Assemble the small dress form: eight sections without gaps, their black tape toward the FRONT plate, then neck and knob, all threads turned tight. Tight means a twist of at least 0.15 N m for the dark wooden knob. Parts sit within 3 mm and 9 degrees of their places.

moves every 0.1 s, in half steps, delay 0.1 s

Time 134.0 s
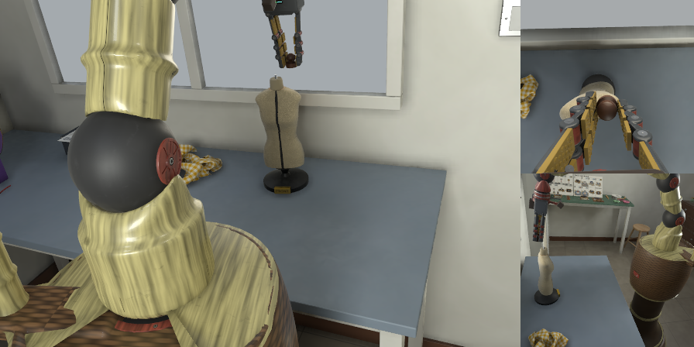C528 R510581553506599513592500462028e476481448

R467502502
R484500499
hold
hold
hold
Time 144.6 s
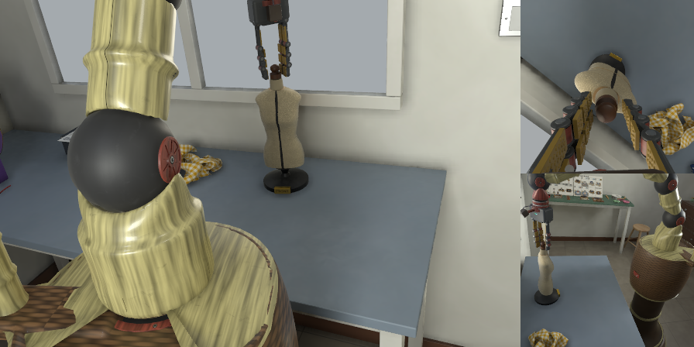C528 R501588551500600500410500456041e475486454

R500496497500386500500
R500496497500386500500
R500496497500386500500
R500496497500384500500
R501496496500384500500
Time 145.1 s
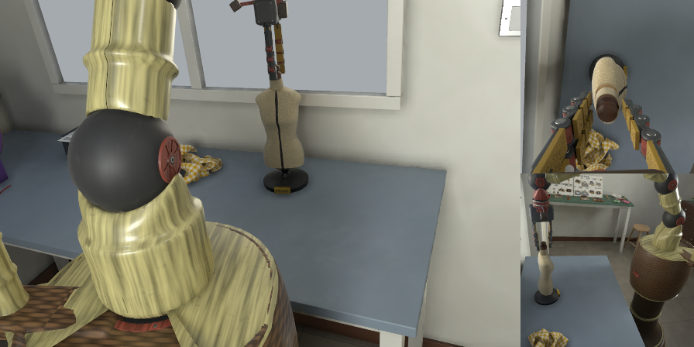C528 R501587551500600500491500400041e475486454

R503496497500386500500
R501498499499386501500
R500498497499386501500
R500498497500386500500
R500496497500386500500
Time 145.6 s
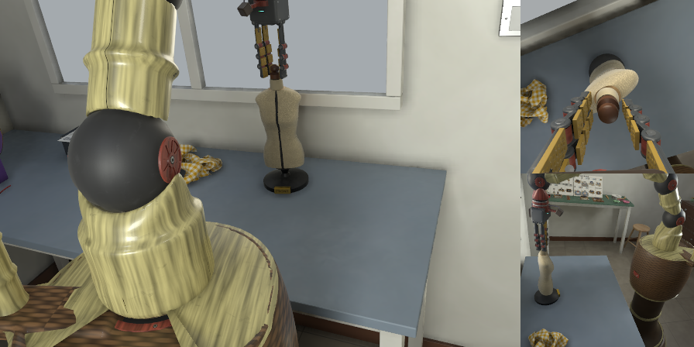C528 R501588551500600500581500441041e475486454

R500494497500386500500
R500496497500386500500
R500498497500386500500
R500498497500386500500
R500496497500386500500
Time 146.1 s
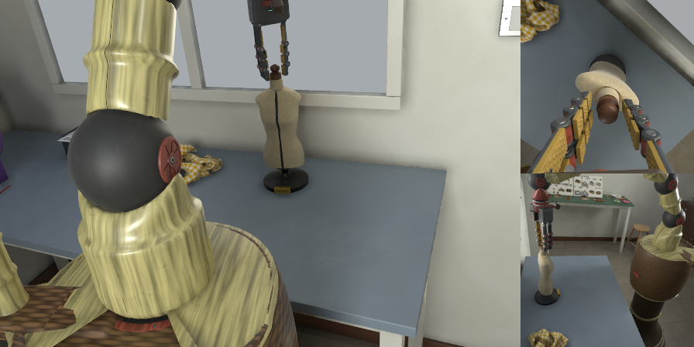C528 R501588551500600500592500539041e475486454

R500496497500386500500
R500496497500386500500
R500496497500386500500
R500496497500386500500
R500496497499386501500
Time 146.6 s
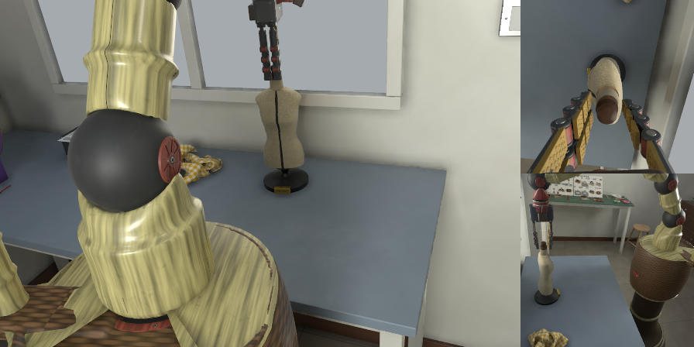C528 R501587551500600500514500599041e475486454

R500496497499384501500
R500498497501384501500
R501498496501386501500
R501496496500394500467
R500496497500434500500
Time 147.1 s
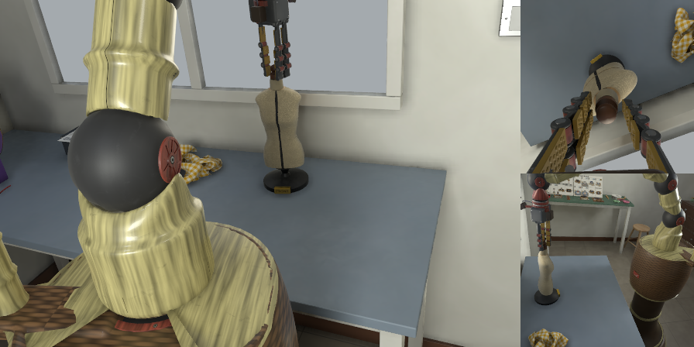C528 R501587551500600500422500563041e475486454

R500498497500480500500
R500498497500506500500
R500496497500518500500
R500496497500554500500
R500496497501592499500
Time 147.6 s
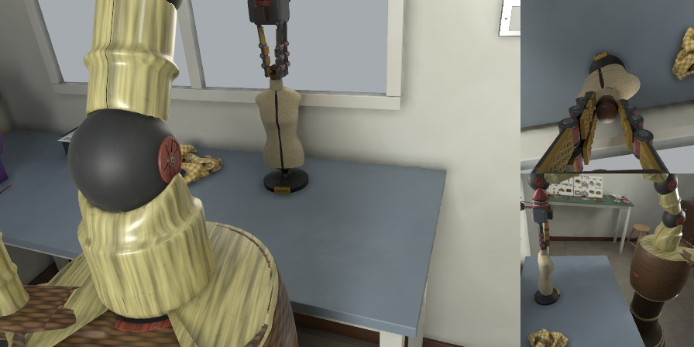C528 R501588551500600499417500556029e475487454

R500496497501612499500
R500496497500614500500
R500496497500614500500
R499496496500614500500
R497496497500616500500
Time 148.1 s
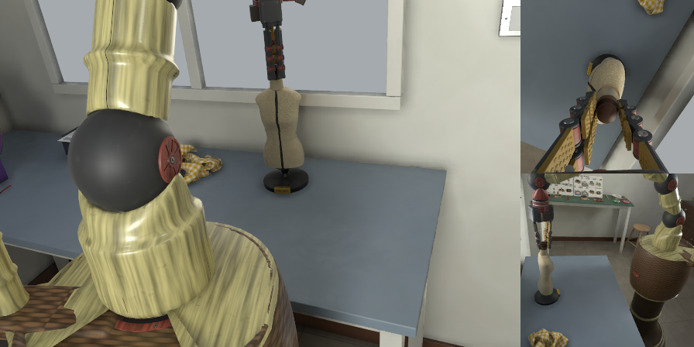C528 R501588551500600500501500600028e475486454

R497496497500616500500
R497496497500614500500
R497496497500614500500
R497496497500616500500
R497496497500616500500
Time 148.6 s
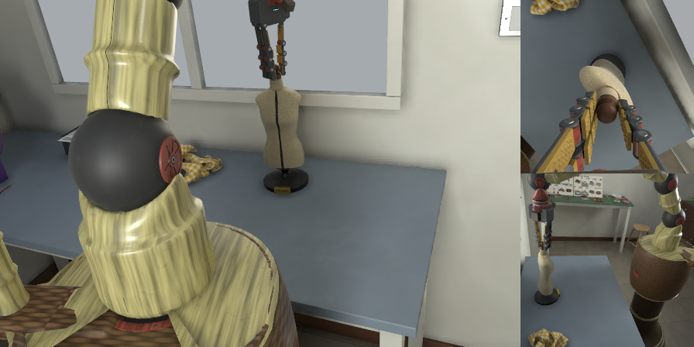C528 R501588551500600500587500550028e475486454

R497496497500614500500
R497496497500614500500
R499496499500614500500
R499496499500614500500
R499496499501616499500
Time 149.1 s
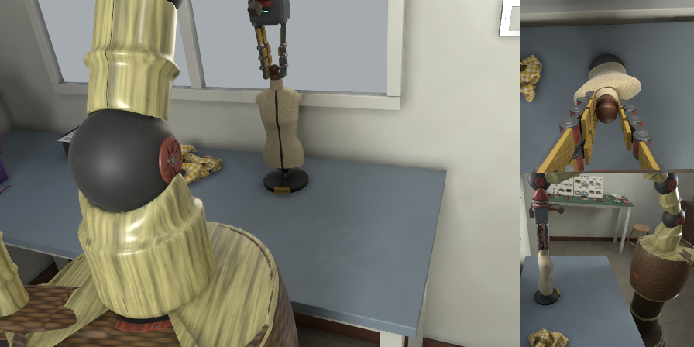C528 R501588551500600500587500451028e475486454

R499496499501616499500
R499496499500614500500
R499496499500614500500
R499496499500616500500
R499496499500616500500
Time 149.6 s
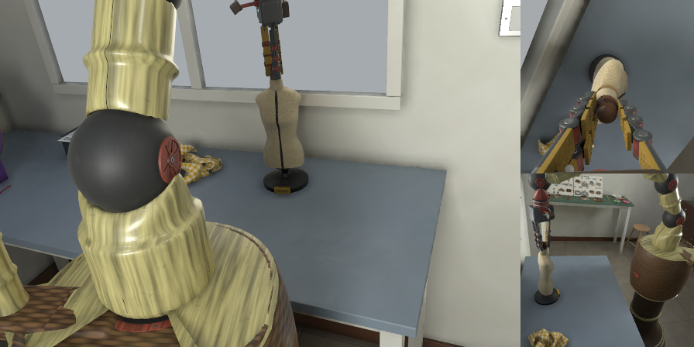C528 R501588551500600500503500400028e475486454

R499496499500614500500
R499496499500614500500
R499496499500614500500
R499496499501616499500
R499496499501616499500
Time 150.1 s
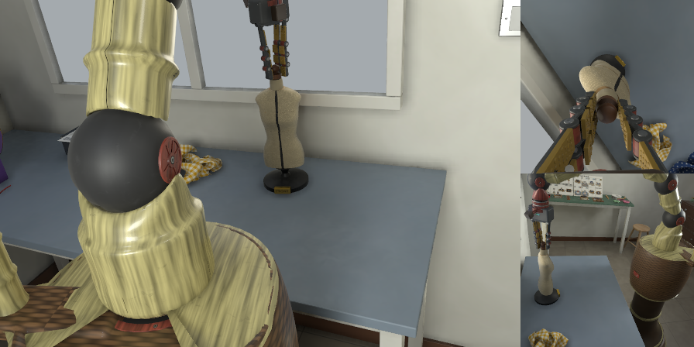C528 R501588551500600500416500446028e475487454

R499496499500608500500
R500496497500568500500
R500496497500526500500
hold
hold
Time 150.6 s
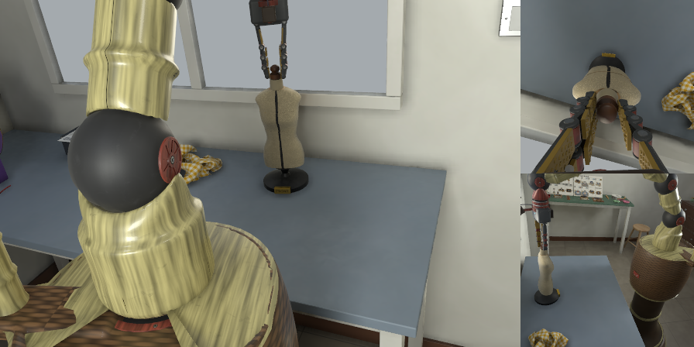C528 R501588551499600500400500505028e475487454

R499496499501498499513
R499496499501494499500
R500496497500490500500
R500496497499480499500
R500496497500446500500
R500496497500410500500
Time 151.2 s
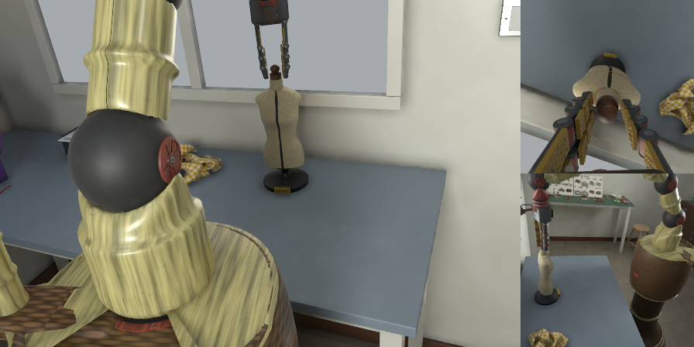C528 R501588551500600499400500493041e475487454

R500496497500390500500
R499496496500386500500
R500496497500384500500
R501498496500384500500
R500498497500386500500
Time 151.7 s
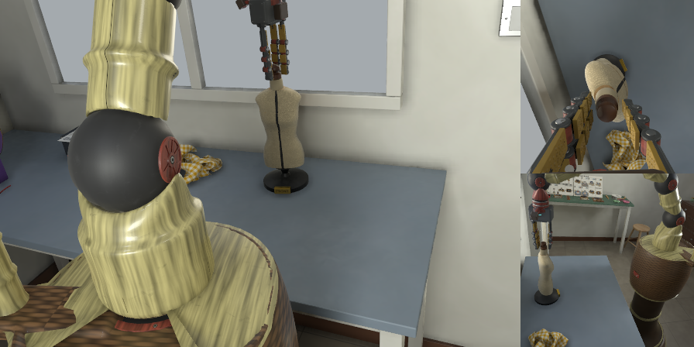C528 R501588551501600500451500413041e475486454

R500496497500386500500
R500496497500386500500
R501496496499386501500
R500498497499386501500
R501496499501386501500
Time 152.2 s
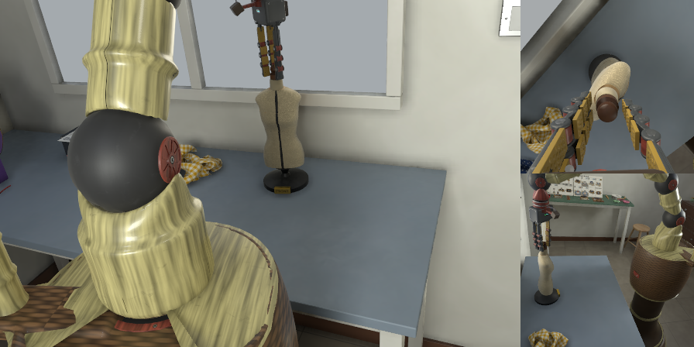C528 R501588551500600500549500413041e475486454

R500496497501384501500
R501496496500384500500
R500498497500386500500
R500498497500386500500
R501496499500386500500
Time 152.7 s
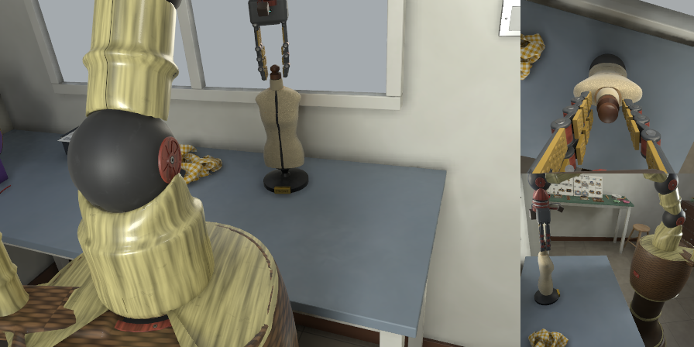C528 R501588551500600500600500498041e475486454

R500496497500386500500
R500496497500386500500
R500496497500386500500
R500496497500386500500
R500496497500384500500
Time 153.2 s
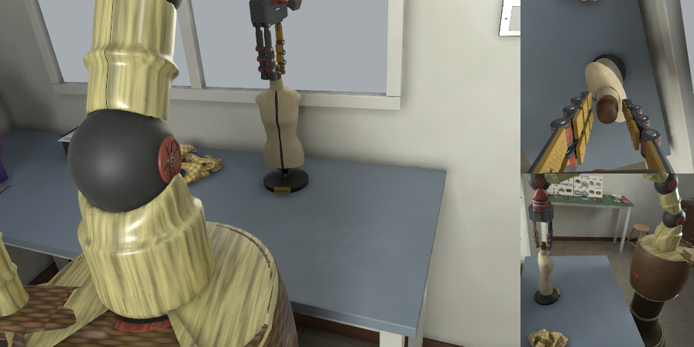C528 R501588551500600500553500585041e475487454

R500498497500384500500
R500496497500386500500
R500496497501386501500
R500496497501386501500
R501498496500386500500
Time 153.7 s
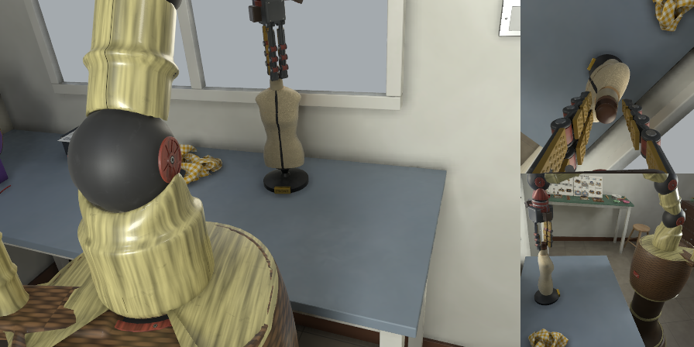C528 R501588551500600500454500589041e475487454

R500496497500394500467
R500496497500434500500
R500496497500478500500
R500498497500504500500
R500496497500520500500
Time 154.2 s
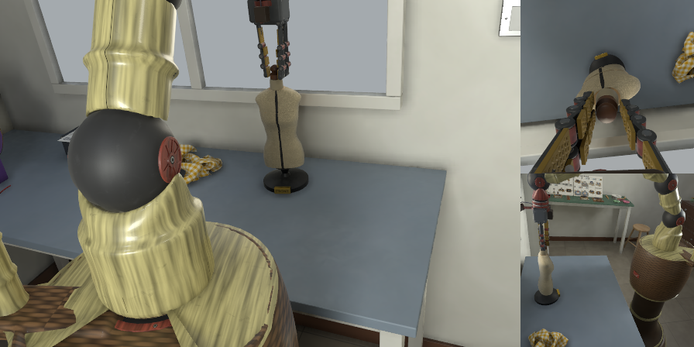C528 R501588551500600500412500548030e475487454

R499496499500556500500
R499496499500592500500
R500496497501610499500
R500496497501614499500
R499496499500614500500
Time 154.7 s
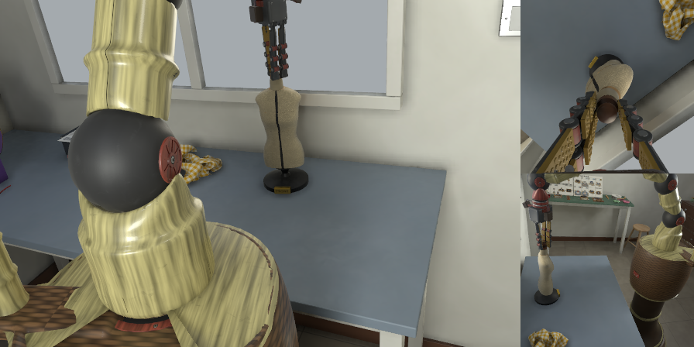C528 R501588551500600500461500592028e475487454

R499496499500616500500
R499496499500616500500
R499496499500614500500
R497496497501614499500
R497496497501616499500
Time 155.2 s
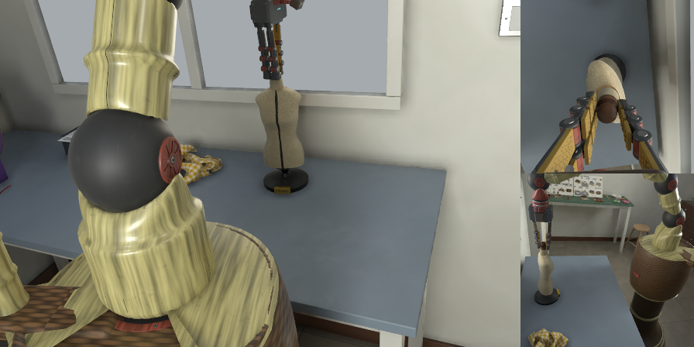C528 R501588551500600500559501580028e475487454

R499496499501616499500
R499496499501614499500
R499496499501614499500
R499496499501614499500
R497496497501616499500
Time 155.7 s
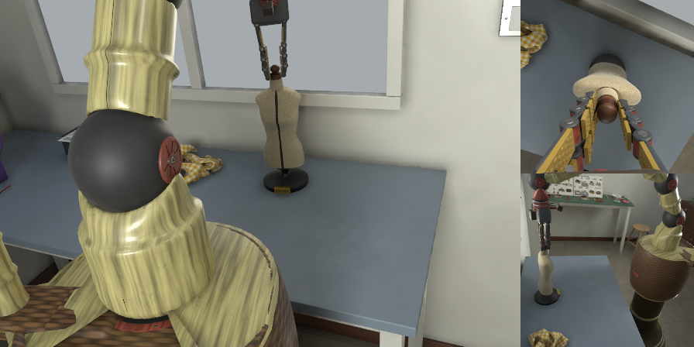C528 R501588551500600500599500490028e475487454

R497496497501616499500
R499496499500614500500
R499496499500614500500
R499496499500614500500
R499496499501614499500
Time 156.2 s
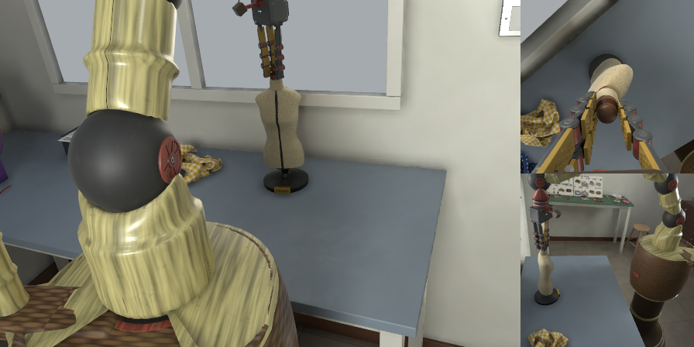C528 R501588551500600500542500409028e475487454

R499496499501616499500
R499496499500616500500
R499496499500614500500
R499496499500614500500
R499496499500616500500
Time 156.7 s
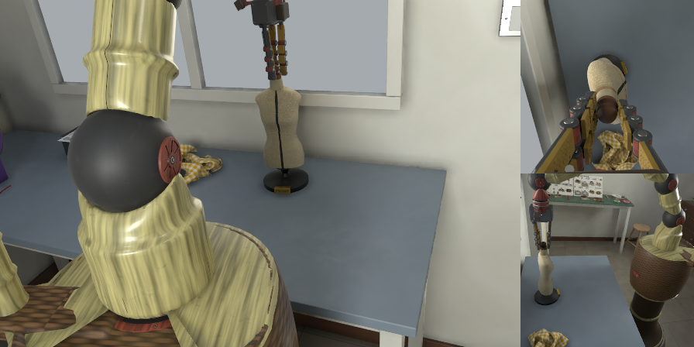C528 R501588551500600500444500417028e475487454

R499496499500616500500
R499496499500614500500
R499496499500606500500
R499496499500568500500
R499496499500528500500
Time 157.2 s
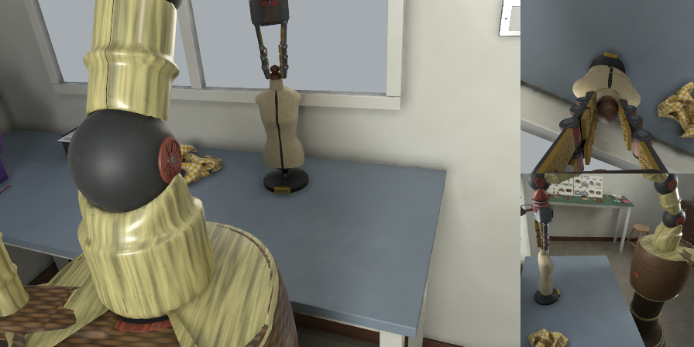C528 R501588551500600500400500501028e475487454

hold
hold
R499496499500496500513
R499496499500492500500
R499496499500488500500
R499496499500480500500
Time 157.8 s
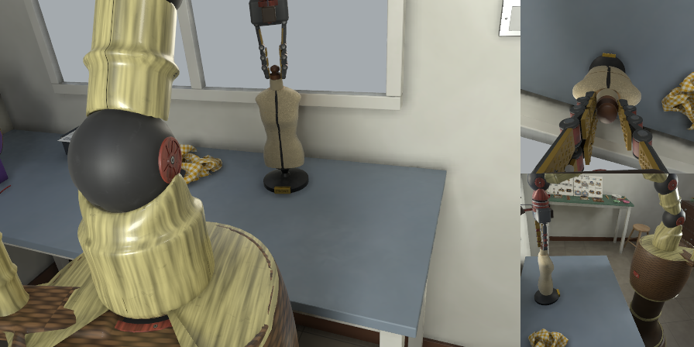C528 R501588551500600500400500504029e475487454

R500498497500446500500
R501496496500408500500
R500496494500388500500
R500496494500386500500
R500498497500386500500
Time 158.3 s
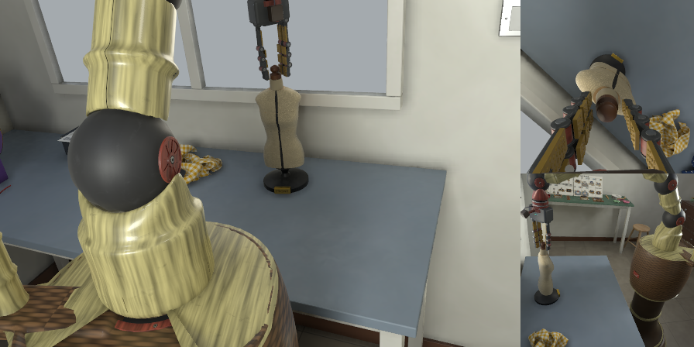C528 R501588551500600499414500449041e475487454

R501496499501386501500
R500496497500384500500
R501496496500384500500
R500498497500386500500
R501498499500386500500
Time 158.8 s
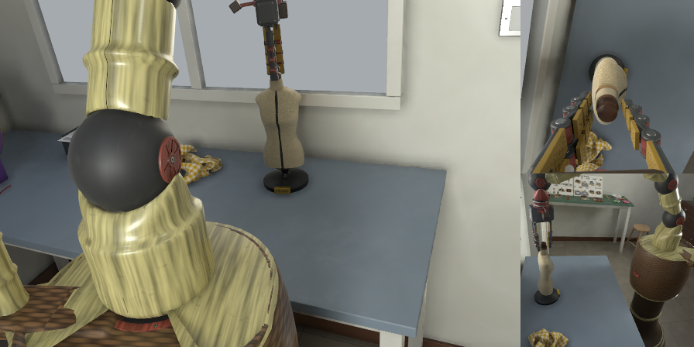C528 R501588551501600500500500400041e475486454

R500498497500386500500
R500496497499386501500
R500496497499386501500
R500496497500384500500
R500496497500384500500
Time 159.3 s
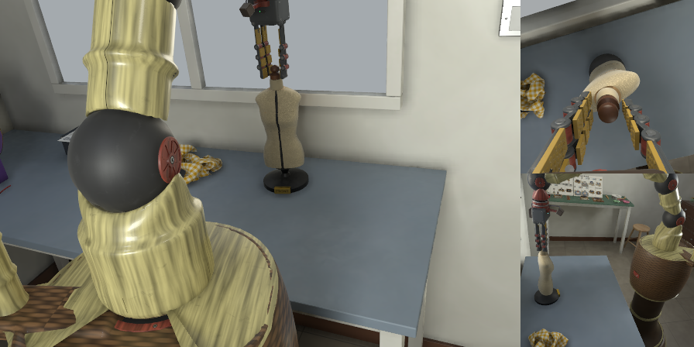C528 R501588551500600500586500449041e475487454

R500496497500386500500
R500498497500386500500
R501498496500386500500
R500496497500384500500
R500496497500384500500
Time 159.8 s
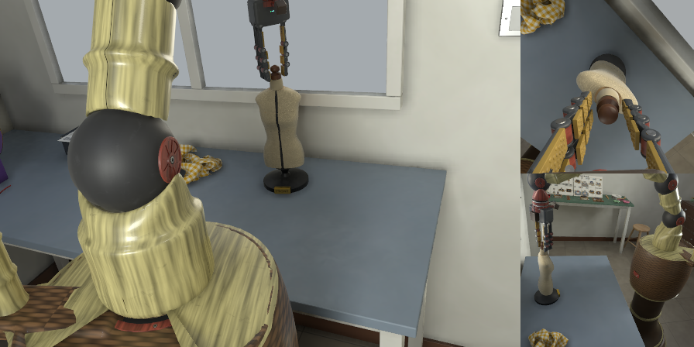C528 R501588551500600500588500548041e475487454

R500496497500386500500
R500496497500386500500
R500496497501386501500
R500496497501386501500
R501496496500384500500
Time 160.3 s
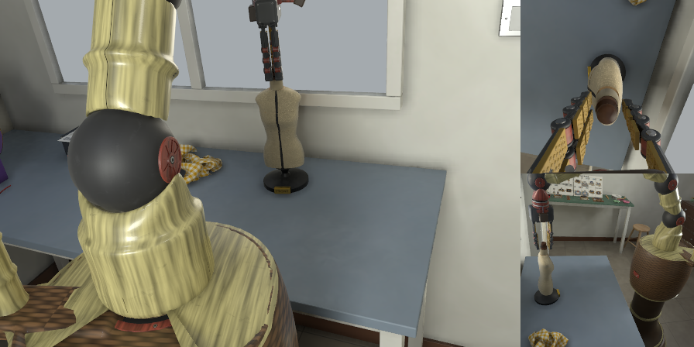C528 R501588551500600500504500600041e475487454

R500496497500384500500
R500498497500386500500
R500498497500394500467
R500496497500434500500
R500496497500478500500
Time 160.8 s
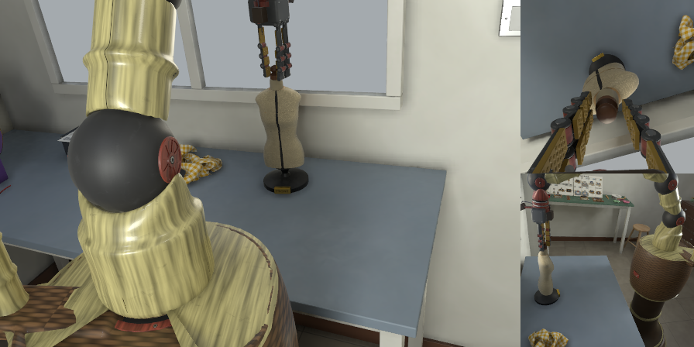C528 R501588551500600500417500556041e475487454

R500496497500506500500
R500498497500520500500
R500496497500554500500
R500496497500590500500
R500496497500610500500
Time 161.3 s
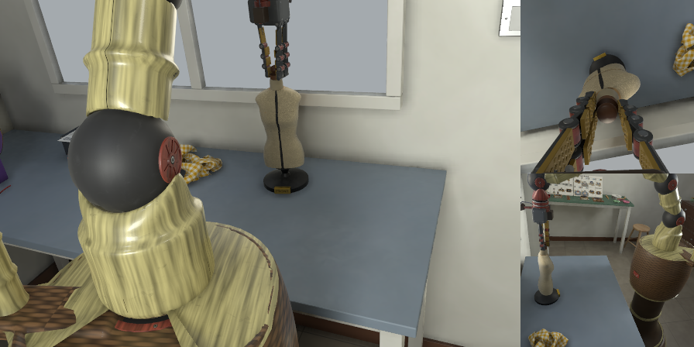C528 R501588551500600500422500562028e475487454

R499496499500616500500
R499496499501616499500
R499496499501614499500
R499496499500614500500
R499496499500616500500
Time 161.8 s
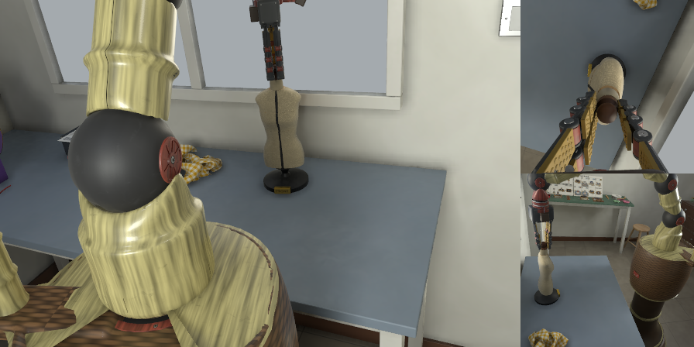C528 R501588551500600500511500599028e475487454

R499496499500616500500
R499496499500614500500
R499496499501614499500
R499496499501614499500
R499496499501616499500
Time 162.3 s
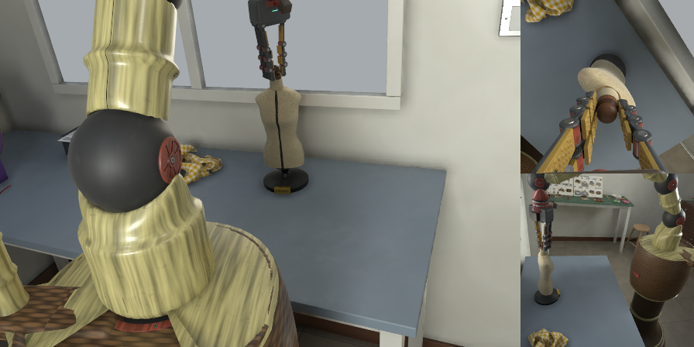C528 R501588551500600500591500541028e475487454

R499496499501616499500
R499496499501614499500
R499496499501614499500
R499496499501614499500
R499496499501616499500
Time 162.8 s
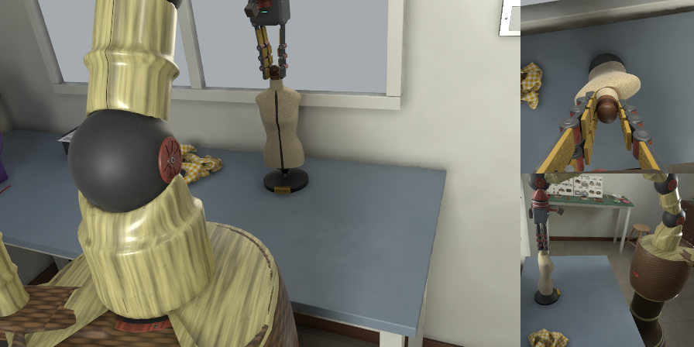C528 R501588551500600500582500443027e475487454

R499496499501616499500
R499496499500614500500
R499496499500614500500
R499496499500614500500
R499496499500616500500
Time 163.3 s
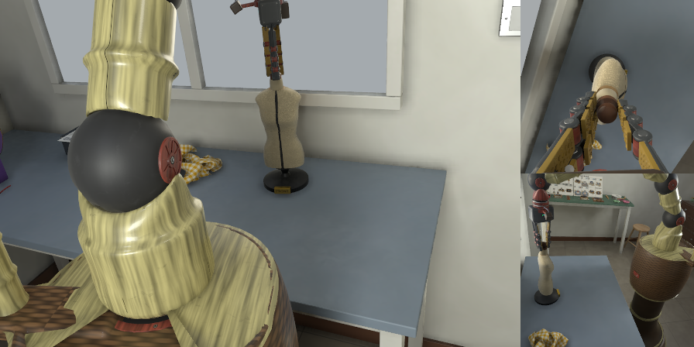C528 R501588551500600500493500400027e475487454

R499496499499616499500
R499496499499614499500
R499496499500614500500
R499496499501614499500
R499496499501608499500
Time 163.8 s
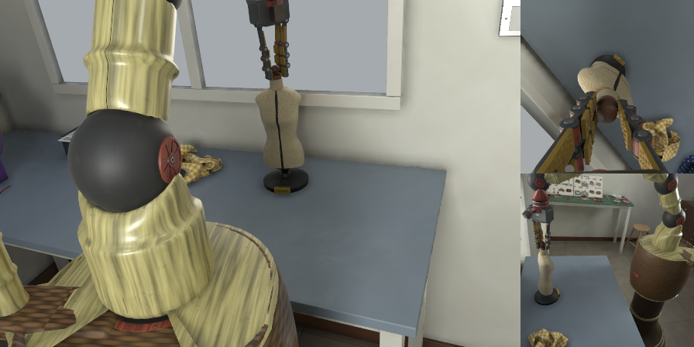C528 R501588551500600499411500455027e475487454

R499496499501570499500
hold
hold
hold
R500496497500496500513
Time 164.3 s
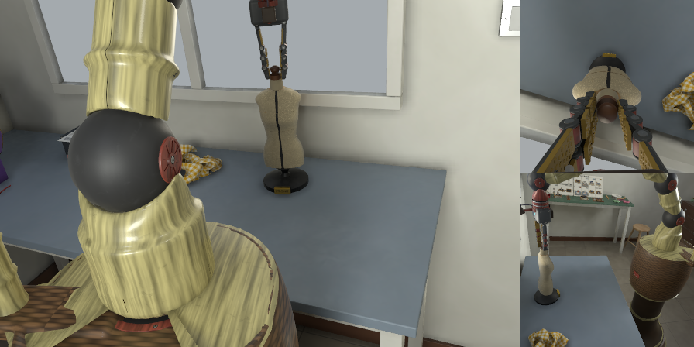C528 R501588551500600499400500505027e475487454

R499496499500494500500
R499496499501490499500
R499496499501480499500
R499496496500446500500
R500498494500410500500
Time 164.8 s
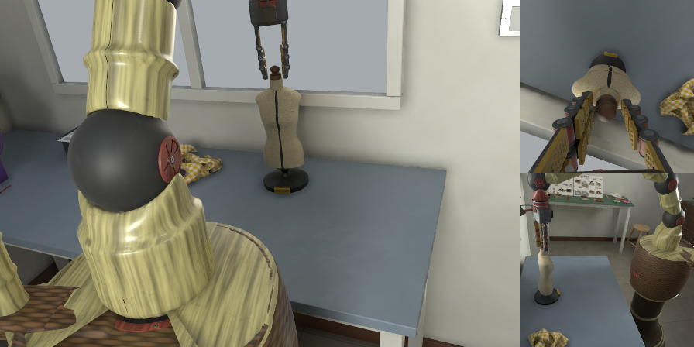C528 R501588551501600500400500493041e475487454

R501498496500390500500
R501496496500386500500
R500496497499386501500
R500496497499386501500
R501498499500386500500
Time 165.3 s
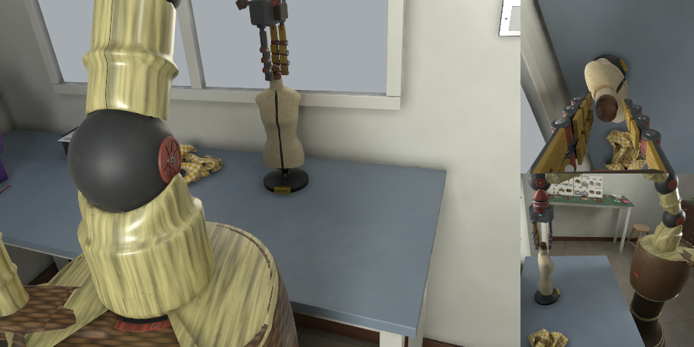C528 R501588551500600500450500413041e475487454

R501496499500386500500
R501496496500386500500
R500496497500386500500
R500498497500386500500
R500498497499386501500
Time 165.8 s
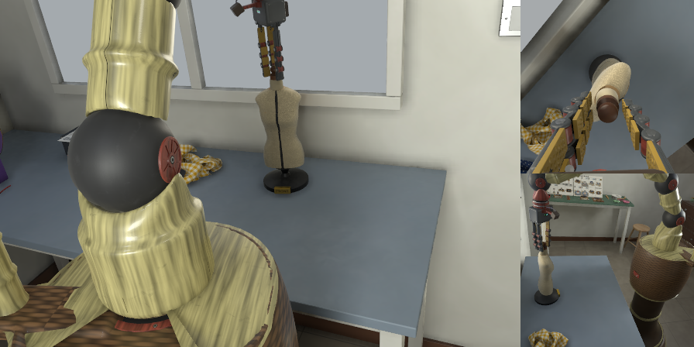C528 R501588551501600500549500413041e475486454

R500498497499386501500
R500496497500394500467
R500496497500434500500
R501496496500478500500
R500496497500506500500
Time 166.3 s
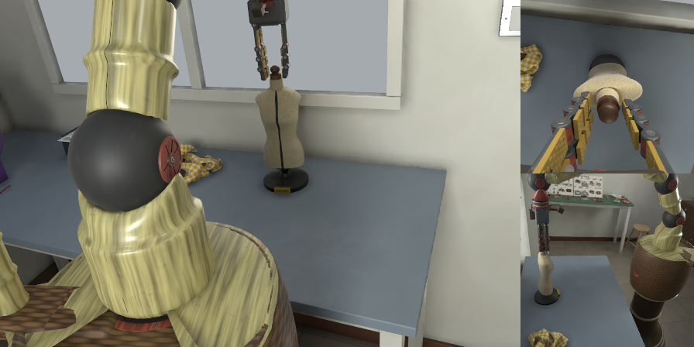C528 R501588551500600500597500475038e475487454

R500496497500520500500
R497496497501552501500
R497496497501586501500
R497496497500606500500
R497496497500612500500
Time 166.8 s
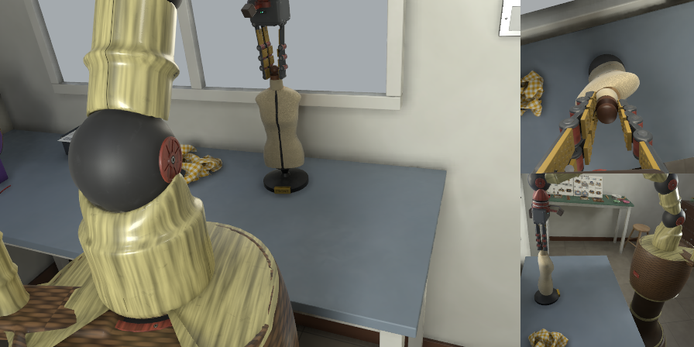C528 R501588551500600500576500435028e475487454

R497496497500612500500
R499496499500610500500
R499496499501610499500
R499496499501608499500
R499496499500590500500
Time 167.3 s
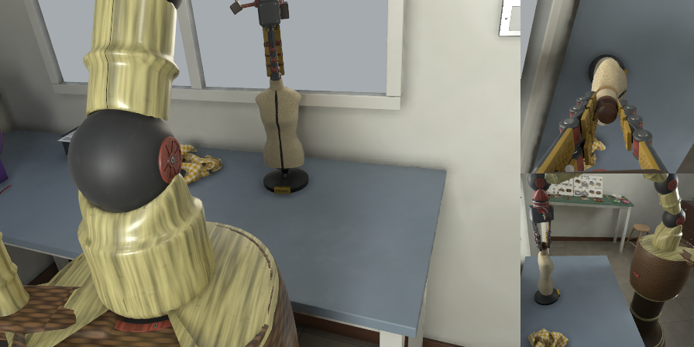C528 R501588551500600500488500401027e475487454

R499496499500572500500
R499496499501562499500
R499496499501560499500
R499496499501558499500
R499496499501558499500
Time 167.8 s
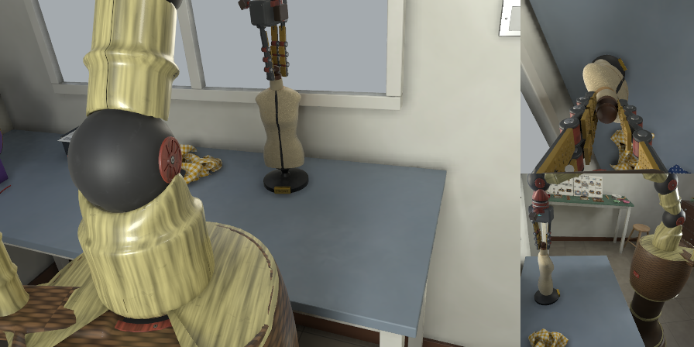C528 R501588551500600499432500427027e475487454

R499496499501560499500
R499496499503558500500
R499496499503538500500
hold
hold
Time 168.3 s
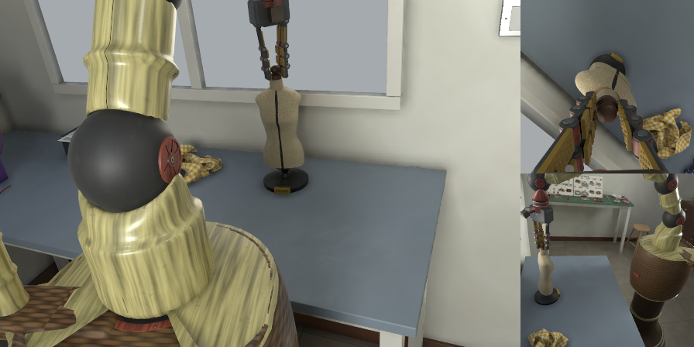C528 R501588551500600500408500460028e475487454

hold
R500496497500502500514
hold
hold
hold
hold
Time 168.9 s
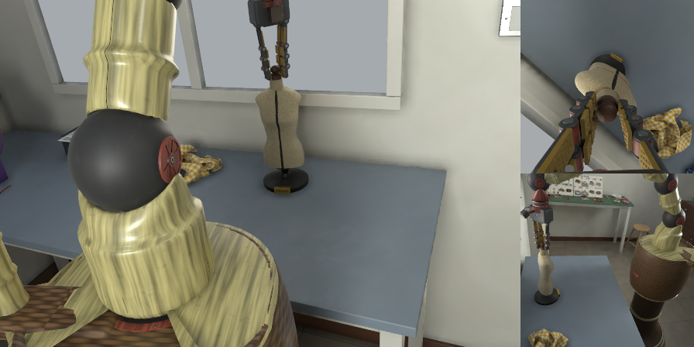C528 R501588551500600500408500461031e475487454

hold
hold
hold
R500490497500500500512
R500478497
R499456496500500500524
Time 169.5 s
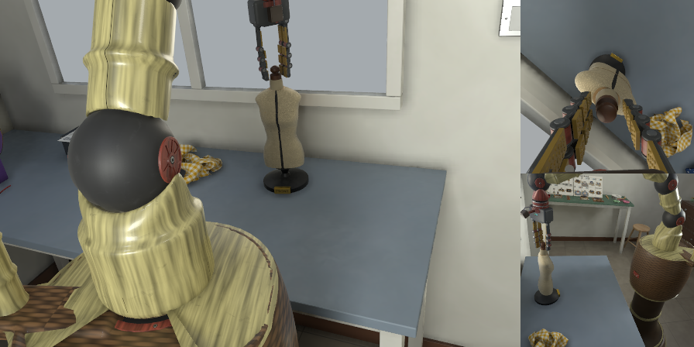C528 R501588551500600499408500461042e475487454

R498432493
R497418480500500500534
R490418459
R484430437500500500531
R479444421
